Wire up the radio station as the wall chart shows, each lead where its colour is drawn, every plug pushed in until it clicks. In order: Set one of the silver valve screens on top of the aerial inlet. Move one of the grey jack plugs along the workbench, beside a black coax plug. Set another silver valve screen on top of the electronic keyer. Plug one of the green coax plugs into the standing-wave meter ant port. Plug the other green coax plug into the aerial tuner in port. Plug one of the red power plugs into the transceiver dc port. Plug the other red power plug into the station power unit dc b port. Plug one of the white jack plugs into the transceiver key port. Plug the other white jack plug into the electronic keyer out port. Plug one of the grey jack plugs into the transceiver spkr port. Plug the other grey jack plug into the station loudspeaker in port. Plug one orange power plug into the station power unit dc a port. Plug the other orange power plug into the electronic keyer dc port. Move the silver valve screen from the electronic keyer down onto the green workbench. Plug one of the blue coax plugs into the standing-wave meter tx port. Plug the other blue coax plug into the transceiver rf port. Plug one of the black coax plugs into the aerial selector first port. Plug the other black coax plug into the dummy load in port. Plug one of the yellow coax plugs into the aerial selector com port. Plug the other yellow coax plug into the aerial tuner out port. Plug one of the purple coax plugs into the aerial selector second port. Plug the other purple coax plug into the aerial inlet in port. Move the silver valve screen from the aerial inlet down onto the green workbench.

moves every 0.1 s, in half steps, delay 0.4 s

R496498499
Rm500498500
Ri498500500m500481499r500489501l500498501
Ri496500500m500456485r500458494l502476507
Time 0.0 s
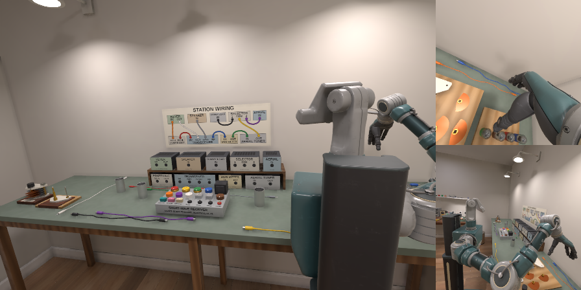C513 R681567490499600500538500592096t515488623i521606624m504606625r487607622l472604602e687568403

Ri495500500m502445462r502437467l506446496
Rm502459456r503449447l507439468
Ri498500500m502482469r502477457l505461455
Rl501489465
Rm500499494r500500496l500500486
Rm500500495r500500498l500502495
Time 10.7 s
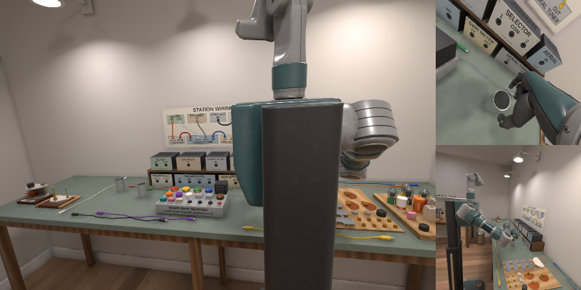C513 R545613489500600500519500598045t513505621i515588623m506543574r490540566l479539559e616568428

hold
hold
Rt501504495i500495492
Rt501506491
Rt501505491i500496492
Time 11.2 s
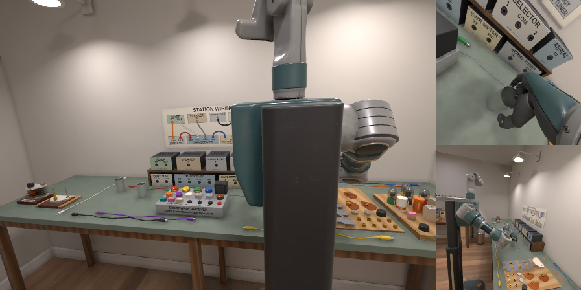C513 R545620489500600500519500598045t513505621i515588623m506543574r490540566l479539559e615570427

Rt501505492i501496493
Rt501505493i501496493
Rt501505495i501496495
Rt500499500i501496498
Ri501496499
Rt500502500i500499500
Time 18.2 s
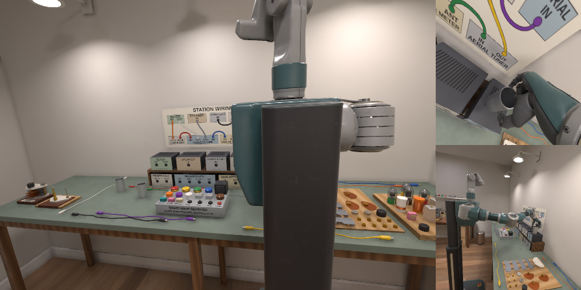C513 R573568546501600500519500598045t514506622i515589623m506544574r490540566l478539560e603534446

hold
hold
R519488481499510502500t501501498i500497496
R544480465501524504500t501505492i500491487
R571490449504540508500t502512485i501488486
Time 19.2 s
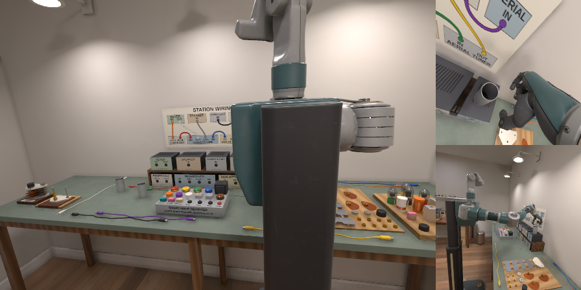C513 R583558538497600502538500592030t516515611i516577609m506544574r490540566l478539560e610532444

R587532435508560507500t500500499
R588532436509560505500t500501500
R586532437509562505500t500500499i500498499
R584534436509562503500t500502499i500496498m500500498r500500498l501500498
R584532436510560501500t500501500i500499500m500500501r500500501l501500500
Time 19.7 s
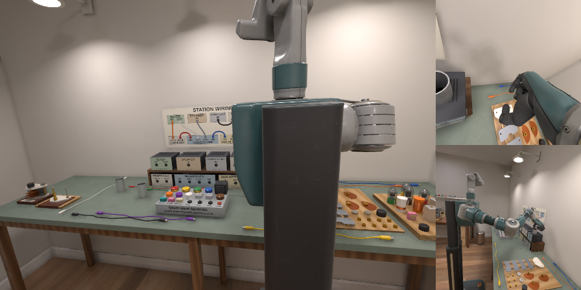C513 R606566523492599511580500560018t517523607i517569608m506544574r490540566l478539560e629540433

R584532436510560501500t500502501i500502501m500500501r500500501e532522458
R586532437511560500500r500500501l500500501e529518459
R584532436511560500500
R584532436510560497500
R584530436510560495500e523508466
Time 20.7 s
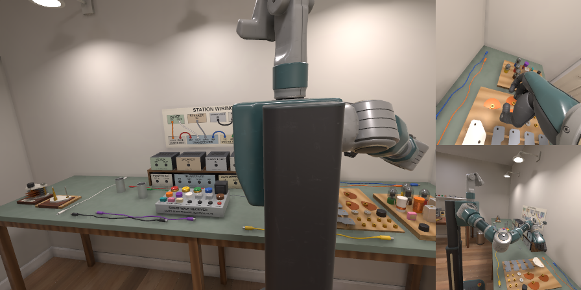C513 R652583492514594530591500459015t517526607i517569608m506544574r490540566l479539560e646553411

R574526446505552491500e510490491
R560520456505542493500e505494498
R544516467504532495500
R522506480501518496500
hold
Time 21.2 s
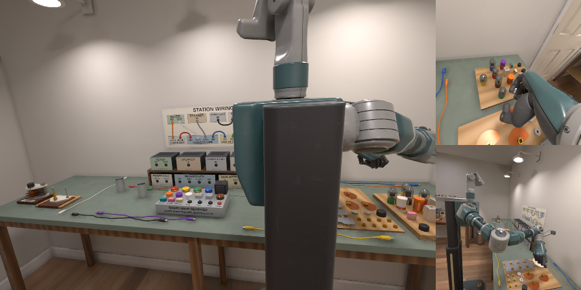C513 R675591477534591524558500419015t517526607i517569608m506544574r490540566l479539560e652547405

hold
R498498499500500500500
R498498499
hold
hold
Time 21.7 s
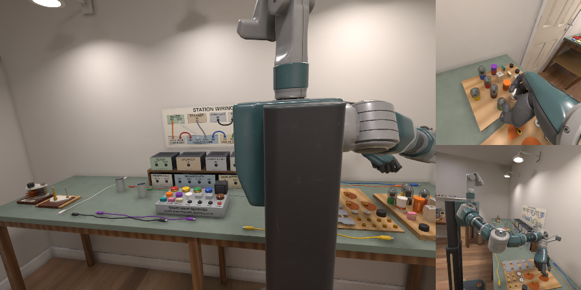C513 R683594471541589518541500409015t517526607i517569608m506544574r490540566l479539560e653547404

hold
B500502500
B500507500
B500516500
B501526501
B501535501
B501543502
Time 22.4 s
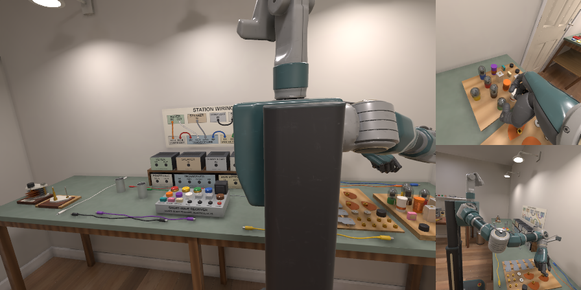C513 R683594471541589518541500409015t517526607i517569608m506544574r490540566l479539560e653547404

B500549501
B501556502
B501561501
B501566502
B501570502
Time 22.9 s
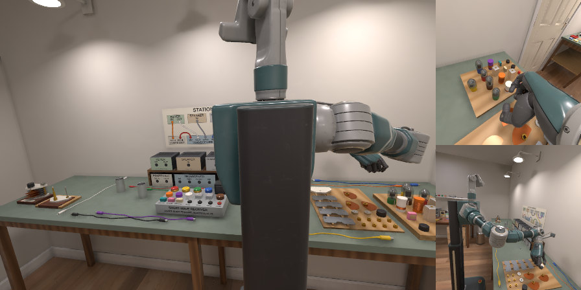C513 R670594475541589519542500409015t517526607i517569608m506544574r490540566l479539560e639547408

B501573502
B501574502
B501575502
B501574502
B501573502
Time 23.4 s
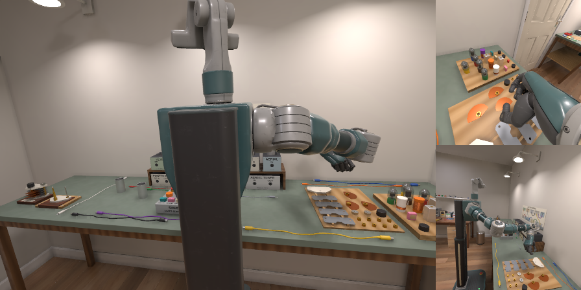C513 R638594483541589519542500409015t517526607i517569608m506544574r490540566l479539560e608547415

B501570502
B501567502
B501562501
B501556501
B501549501
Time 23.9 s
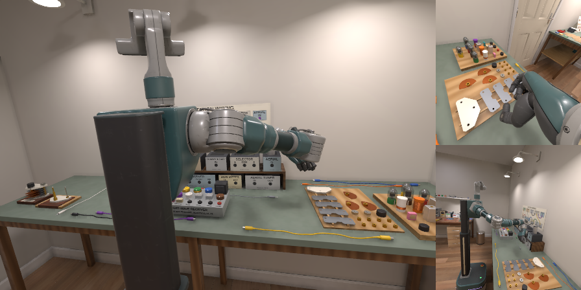C513 R600594492541589519543500410015t517526607i517569608m506544574r490540566l479539560e571547424

B500542501
B500535501
B500526501
B501517501
B500508500
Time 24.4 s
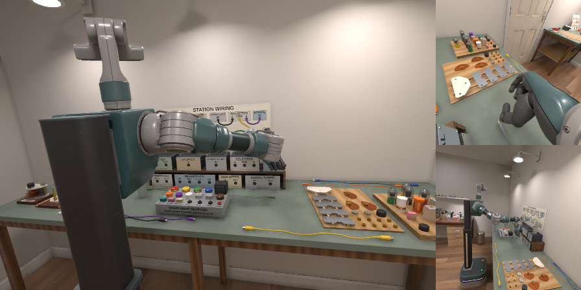C513 R569594499541589519543500410015t517526607i517569608m506544574r490540566l479539560e540547431

hold
hold
hold
hold
hold
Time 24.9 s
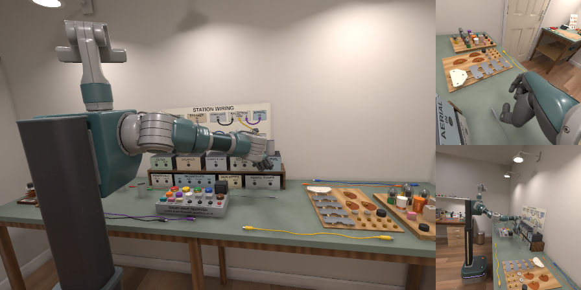C513 R557594502541589519543500410015t517526607i517569608m506544574r490540566l479539560e528547434

hold
hold
hold
R499524496
R501552496
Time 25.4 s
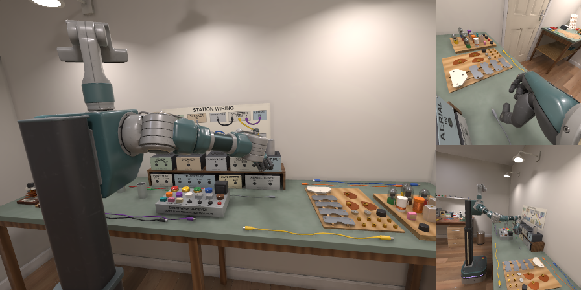C513 R557594502541589519543500410015t517526607i517569608m506544574r490540566l479539560e528547434

R504576495
R506582496
R505580493
R504570495
R502556494503502499500
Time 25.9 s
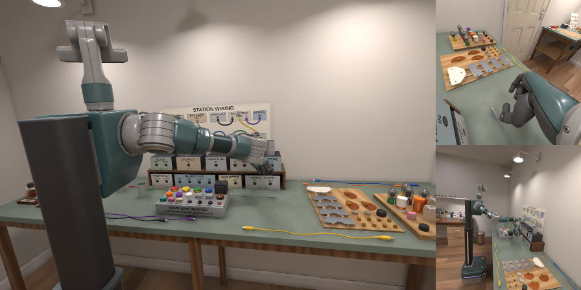C513 R558601501541589519543500410015t517526607i517569608m506544574r490540566l479539560e527549434

R501542496e488512509
R499522497
hold
hold
hold
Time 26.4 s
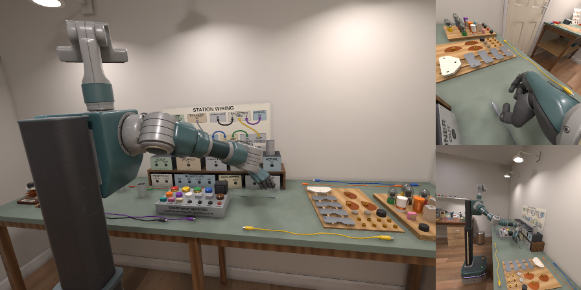C513 R560619500541589519542500409015t517526607i517569608m506544574r490540566l479539560e523556435

R499498497
hold
R501506503i500499500
R507520511500504500500
R510536519500508500500
R512544521500508500500
R509542516498506499500
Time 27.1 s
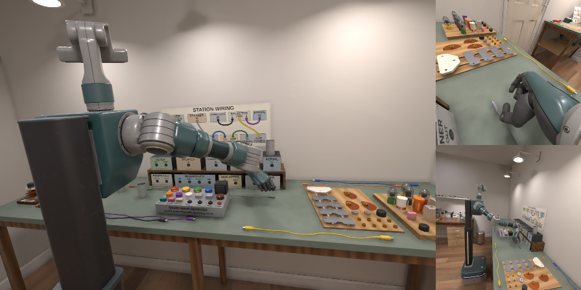C513 R560621500541589520542500409015t517526607i517569608m506544574r490540566l479539560e523557436

R507536509500504500500
R503530503500502500500
R503522499
R501514498
R499504497
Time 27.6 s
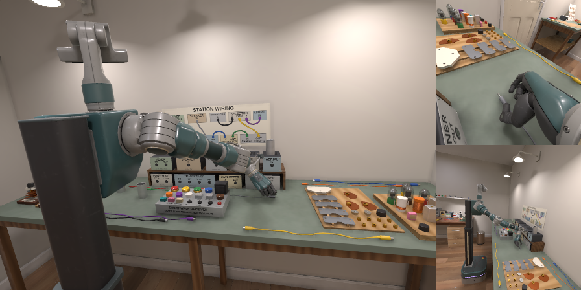C513 R563631505542589516537499407015t517526607i517568608m506544574r490540566l479539560e514560445

hold
hold
hold
hold
R496496494
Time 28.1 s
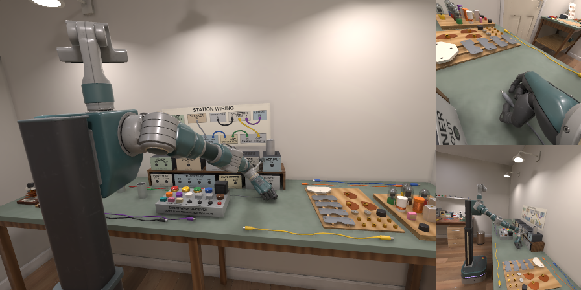C513 R564636506542589516537500407015t517526607i517568608m506544574r490540566l479539560e507562450

R496494494
hold
hold
R495498496
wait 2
R497500497
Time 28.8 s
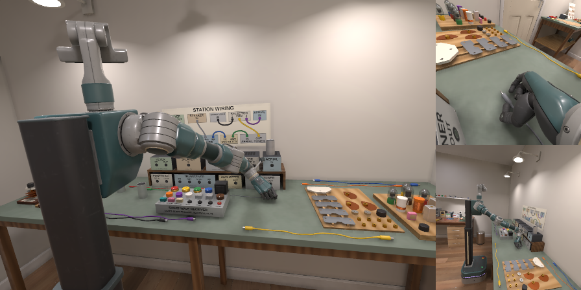C513 R564636505542589516537500407015t517526607i517568608m506544574r490540566l479539560e508562450

R497502497
hold
R497500497
Rt500503500i500497500
Rt500505500i500495500
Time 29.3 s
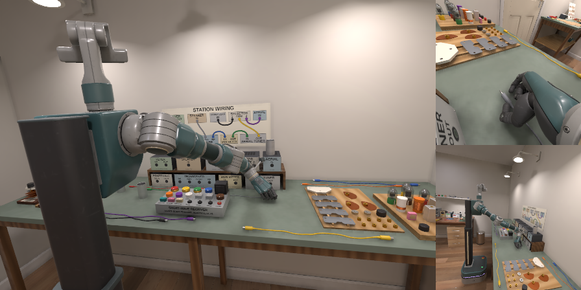C513 R564636505542589516537500407015t517526607i517568608m506544574r490540566l479539560e508562449

Ri500495500
Ri501495500
Rt501502500i501495500
Ri501495500
Rt500503500i500495500
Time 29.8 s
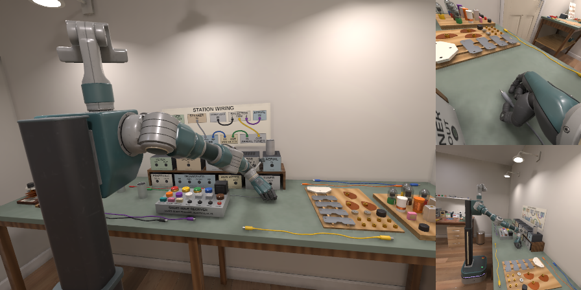C513 R564637505542589516537500407011t517528607i517565608m506544574r490540566l479539560e507562450

R497500497t500503500i500494500
Rt500501499i501494499
R497500497t500504497i501495497m500500499l500500499
R497500497t501514491i503487490m500500497r500500497l500500498
Rt503524485i504481484l501500497
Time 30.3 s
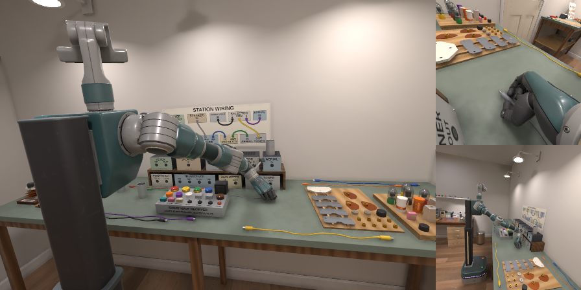C513 R564637505542589516537500407004t518532607i519558608m506544574r490540566l479539560e507562450

Ri505480483m500500497r500500497
Rt502519489i504483487m500500497r500500497l501501497
R498500495t502514491i503486490m500500497r500500497
Rt501510494i502490493m500500497r500500497l500500498
Rm500500497r500500497l500500498
